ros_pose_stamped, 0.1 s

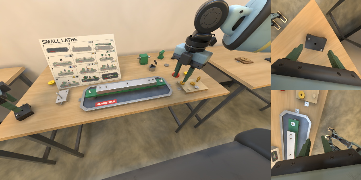R 467 -282 191, 1 1 -100, -89 -46 -1, 37. L 574 500 71, 1 -1 -100, 78 63 1, 85. Base. Head -13 46. Camera 196 -17 441, 67 -15 -72, -22 -98 0
right_pose: {position: {x: 0.4666, y: -0.2822, z: 0.1907}, orientation: {x: -0.854, y: 0.520, z: 0.000, w: 0.007}}
right_gripper: {position: 0.0367}
left_pose: {position: {x: 0.5737, y: 0.5003, z: 0.0705}, orientation: {x: 0.432, y: 0.902, z: 0.000, w: 0.008}}
left_gripper: {position: 0.0850}
base: {forward: 0.0000, left: 0.0000, turn_left: 0.000}
head: {pan: -0.218, tilt: 0.808}

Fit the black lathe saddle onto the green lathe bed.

right_pose: {position: {x: 0.4667, y: -0.2822, z: 0.1905}, orientation: {x: -0.854, y: 0.520, z: 0.000, w: 0.007}}
left_pose: {position: {x: 0.5736, y: 0.5002, z: 0.0695}, orientation: {x: 0.431, y: 0.902, z: 0.002, w: 0.008}}
left_gripper: {position: 0.0990}
base: {forward: -0.0001, left: 0.0000, turn_left: 0.000}
